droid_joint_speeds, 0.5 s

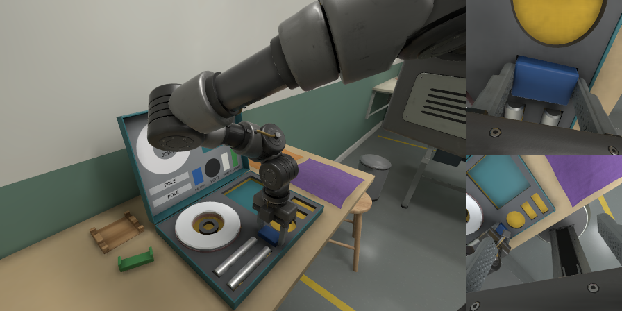R joints 140 -11 -129 99 -32 42 -156, 455 36 460, 0 0 -100, 0 -100 0, 110. L joints 55 42 -107 119 -64 -42 93, 287 259 41, 0 0 -100, -93 -36 0, 61. Torso joints 900. Base. Camera -101 573 546, 80 -39 -47, -43 -90 2

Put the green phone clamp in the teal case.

[0.00, 0.00, 0.00, 0.00, 0.00, 0.00, 0.00, 0.00, 0.02, 0.01, 0.00, 0.04, -0.03, 0.01, 0.04, 0.34, 0.000, 0.000, 0.000, 0.000]
